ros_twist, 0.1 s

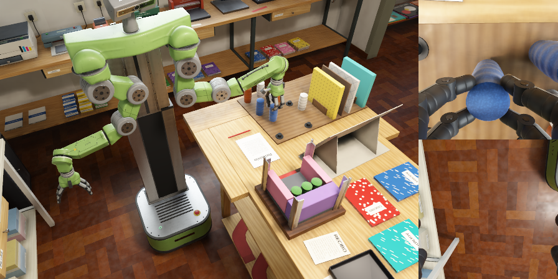R 128 -473 806, 2 -14 -99, 0 99 -14, 126, tips 18 -74 147, 18 74 147, -18 74 147, -18 -74 147. L 159 632 979, 0 0 -100, -100 -1 0, 23, tips 19 19 147, 18 -20 146, -18 -20 147, -18 19 146. Base. Camera 1273 -166 2070, -67 25 -70, 40 92 -6

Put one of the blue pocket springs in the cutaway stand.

right_twist: {linear: {x: 0.000, y: 0.000, z: 0.000}, angular: {x: 0.00, y: 0.00, z: 0.00}}
right_gripper: {position: 0.126}
right_thumb: {thumb_x: 0.000, thumb_y: 0.000, thumb_z: 0.000}
right_index: {index_x: 0.000, index_y: 0.000, index_z: 0.000}
right_middle: {middle_x: 0.000, middle_y: 0.000, middle_z: 0.000}
right_ring: {ring_x: 0.000, ring_y: 0.000, ring_z: 0.000}
left_twist: {linear: {x: 0.127, y: -0.037, z: 0.059}, angular: {x: -0.02, y: -0.01, z: 0.00}}
left_gripper: {position: 0.008}
left_thumb: {thumb_x: 0.000, thumb_y: 0.000, thumb_z: 0.000}
left_index: {index_x: 0.000, index_y: 0.000, index_z: 0.000}
left_middle: {middle_x: 0.000, middle_y: 0.000, middle_z: 0.000}
left_ring: {ring_x: 0.000, ring_y: 0.000, ring_z: 0.000}
cmd_vel: {linear: {x: 0.000, y: 0.000}, angular: {z: 0.00}}
